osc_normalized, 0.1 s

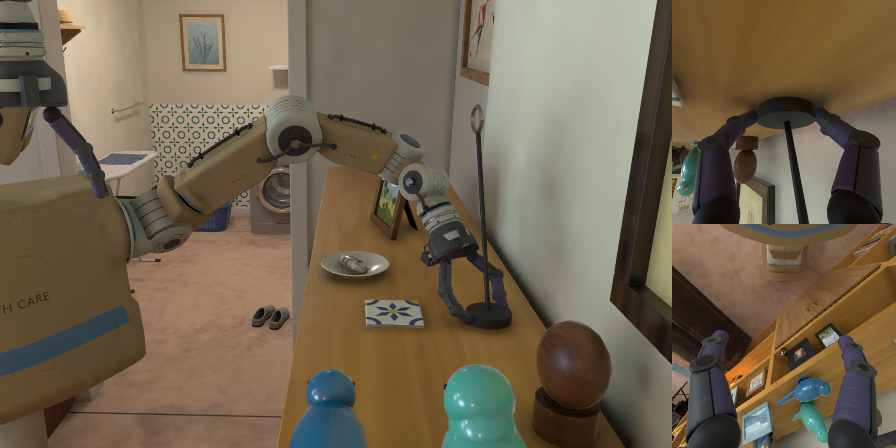R 285 9 1623, 0 0 -100, 0 100 0, 126, tips 0 -74 146, 0 74 147. L 511 580 1381, 66 -14 -74, 20 98 0, 63, tips 0 42 146, 0 -37 146. Camera 980 -194 1797, -69 66 -30, 69 72 1

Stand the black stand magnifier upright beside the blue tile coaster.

[-0.001, -0.002, 0.000, 0.000, 0.000, 0.000, -1.00, 0.000, 0.000, 0.000, 0.000, 0.000, 0.000, -0.004, -0.007, -0.001, -0.004, 0.000, 0.109, 0.24, 0.000, 0.000, 0.000, 0.000, 0.000, 0.000]
